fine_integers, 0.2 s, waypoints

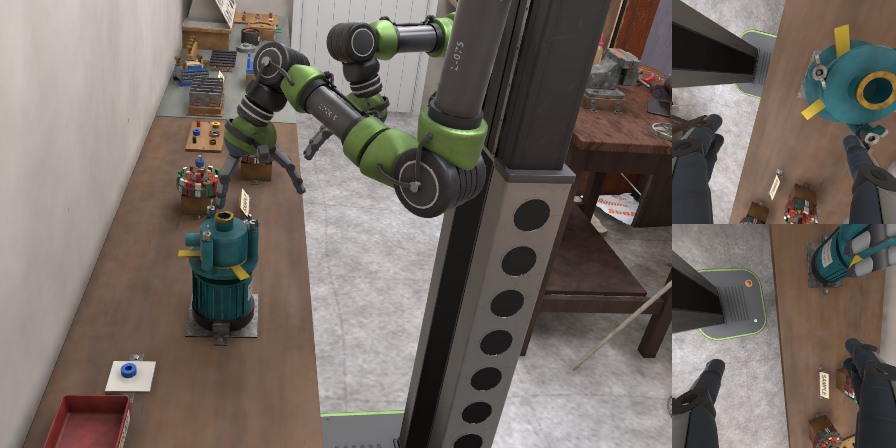R 152 -162 1040, 28 11 -95, 96 -4 28, 126, tips 0 -75 146, 12 74 147, -12 74 147. L 324 -51 1028, -17 -3 -98, 97 16 -18, 126, tips 0 75 146, 12 -74 147, -12 -74 147. Base. Camera 388 1026 1607, -17 -85 -51, -99 14 9
15155,-16245,104014,21441,20845,4302,12610,0,-7487,14558,1152,7368,14672,-1152,7368,14672,32393,-5106,102807,-19489,-23052,2042,12610,0,7518,14551,1151,-7408,14653,-1152,-7409,14653,0,0,0

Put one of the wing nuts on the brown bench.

15163,-16256,104013,21441,20846,4295,12610,0,-7483,14560,1152,7361,14675,-1151,7361,14675,32256,-4709,104611,-19451,-23112,1983,12610,0,7514,14528,1152,-7410,14652,-1151,-7410,14652,-1,6,1
